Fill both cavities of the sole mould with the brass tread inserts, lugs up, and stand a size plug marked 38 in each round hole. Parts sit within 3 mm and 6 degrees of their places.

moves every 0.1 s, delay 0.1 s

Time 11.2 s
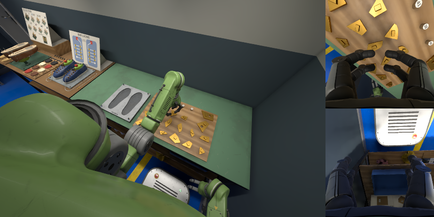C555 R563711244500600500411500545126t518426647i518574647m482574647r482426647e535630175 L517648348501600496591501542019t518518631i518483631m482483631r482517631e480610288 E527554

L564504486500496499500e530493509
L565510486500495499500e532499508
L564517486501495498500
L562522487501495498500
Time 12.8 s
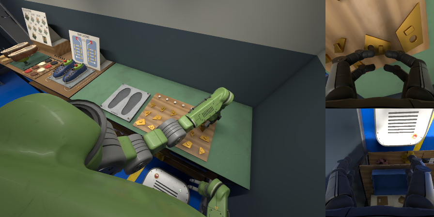C555 R562711244500600500411500545126t518426647i518574647m482574647r482426647e534630175 L577664335503600496583500555020t518518631i518483631m482482631r482517631e512610296 E527554

L499499500
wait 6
L499501499
L500504498
L502509497
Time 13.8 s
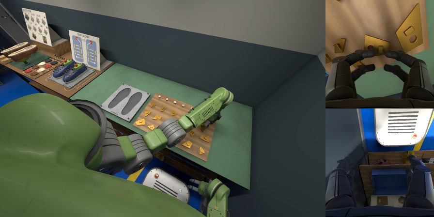C555 R562711244500600500411500545126t518426647i518574647m482574647r482426647e534630175 L577664336503600496583500555020t518518631i518483631m482482631r482517631e512611296 E527554

L503514496
L502515496
L501514497501501499500t500497500i500503500m500503500r500497500
L500510498t500494500i500505500m500505500r500495500
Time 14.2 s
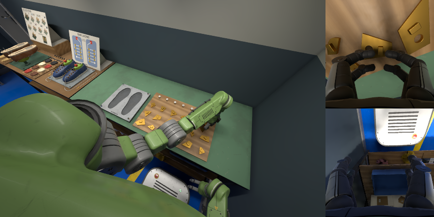C555 R562711244500600500411500545126t518426647i518574647m482574647r482426647e534630175 L578670334502600495583501555020t518518631i518483631m482482631r482517631e512613295 E527554

L499506499i500505500m500505500r500495500
L499504500500500500500t500496500i500505500m500505500r500495500
L499503500t500502500i500505500m500505500r500495500
L499502499i500499500m500505500r500495500
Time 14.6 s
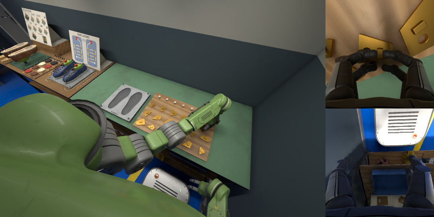C555 R562711244500600500411500545126t518426647i518574647m482574647r482426647e534630175 L579673334503600496584500555010t518513631i518487631m482488631r482512631e512614295 E527554

Li500499500m500505500r500495500
Li500499500m500505500r500495500
Lt500495498i500508497m500507496r500493495
Lt500490494i500516491m500514489r500486489
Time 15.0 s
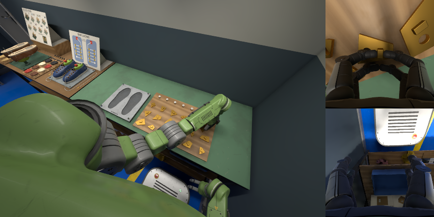C555 R562711244500600500411500545126t518426647i518574647m482574647r482426647e534630175 L579673334503600496584500555011t518514630i518487630m482493631r482507631e512614295 E527554

Lt500486492i500522486m500519484r500481484
Li500520487m500518486
Lt500486492i500522486m500520485r500480485
hold
Li500522486
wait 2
L499495500
L498488500
